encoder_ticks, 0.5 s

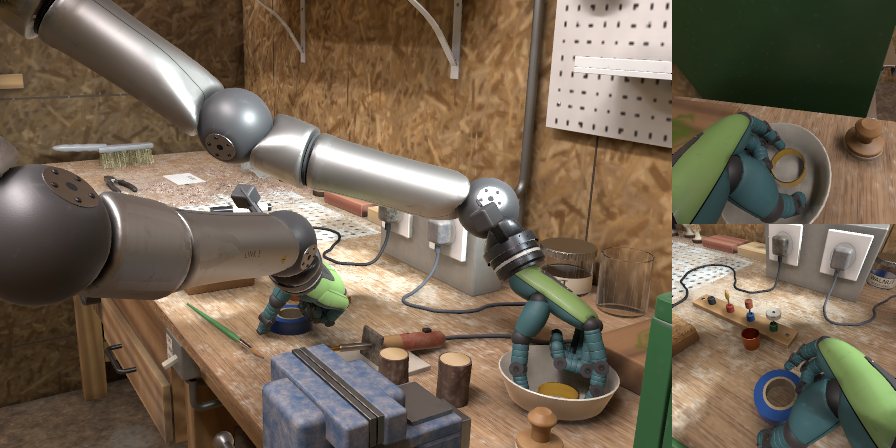R joints 51 -6 -92 63 72 -30 23, 401 285 774, -41 35 -84, 64 77 0, 53, tips 15 0 124, 15 92 126, 6 44 72, -10 41 63, -21 39 56. L joints 51 9 -30 31 63 -47 -17, 726 123 779, -11 -39 -91, -96 27 0, 35, tips 15 -13 125, 15 -84 125, 6 -43 73, -10 -41 63, -21 -39 58. Camera 583 -591 1162, -13 95 -27, 99 14 1
2633,1984,1005,2763,2869,1711,2306,53,15,0,124,15,92,126,6,44,72,-10,41,63,-21,39,56,2633,2150,1706,2398,2766,1517,1854,35,15,-13,125,15,-84,125,6,-43,73,-10,-41,63,-21,-39,58

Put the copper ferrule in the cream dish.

2638,1989,1009,2773,2869,1705,2311,52,15,1,124,15,92,126,6,44,74,-10,41,65,-21,40,59,2575,2255,1692,2689,2711,1402,2020,27,15,-18,125,15,-77,125,6,-43,74,-10,-41,65,-21,-40,58
